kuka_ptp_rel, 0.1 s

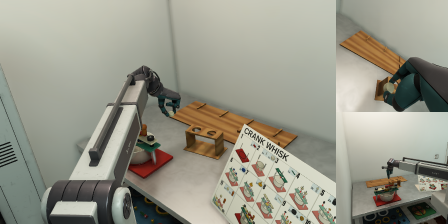R joints -50 94 140 -29 -71 54, 560 490 1042, 1 0 -100, 100 0 1, 4, tips 15 30 122, 15 64 122, 7 33 70, -8 29 64, -17 31 56. Torso joints 696. Base. Camera -44 -593 1701, 42 78 -47, 84 -53 -11

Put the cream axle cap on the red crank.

PTP_REL {A1 -1.92, A2 0.44, A3 -7.1, A4 -0.60, A5 -1.34, A6 1.49}
GRIP(0.0)
